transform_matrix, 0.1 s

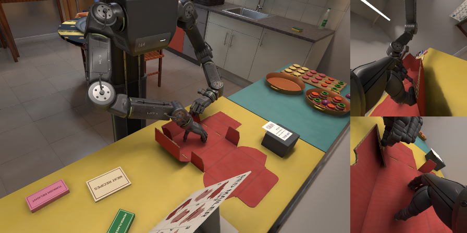R 445 -6 14, 1 1 -100, 47 88 1, 70, tips 13 -2 105, 18 81 105, 4 80 105, -11 82 103, -24 82 89. L 361 61 65, 10 -61 -79, -13 78 -62, 23, tips 12 -15 90, 13 -64 91, 5 -37 63, -8 -34 55, -18 -33 50. Base. Camera 915 -618 718, -56 57 -61, 66 74 8
right matrix: -0.881 0.474 0.009 0.445 0.474 0.881 0.006 -0.006 -0.005 0.010 -1.000 0.014; gripper: 0.070; thumb: 0.013 -0.002 0.105; index: 0.018 0.081 0.105; middle: 0.004 0.080 0.105; ring: -0.011 0.082 0.103; little: -0.024 0.082 0.089
left matrix: -0.986 -0.133 0.105 0.361 -0.170 0.777 -0.606 0.061 -0.001 -0.616 -0.788 0.065; gripper: 0.023; thumb: 0.012 -0.015 0.090; index: 0.013 -0.064 0.091; middle: 0.005 -0.037 0.063; ring: -0.008 -0.034 0.055; little: -0.018 -0.033 0.050
base: 0.000 0.000 0.000

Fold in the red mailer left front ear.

right matrix: -0.882 0.471 -0.004 0.443 0.471 0.882 -0.003 -0.008 0.003 -0.004 -1.000 0.004; gripper: 0.071; thumb: 0.012 -0.001 0.105; middle: 0.004 0.084 0.106
left matrix: -0.986 -0.132 0.103 0.375 -0.168 0.775 -0.609 0.069 0.001 -0.618 -0.786 0.075; thumb: 0.013 -0.015 0.090; middle: 0.006 -0.037 0.062; ring: -0.008 -0.034 0.056
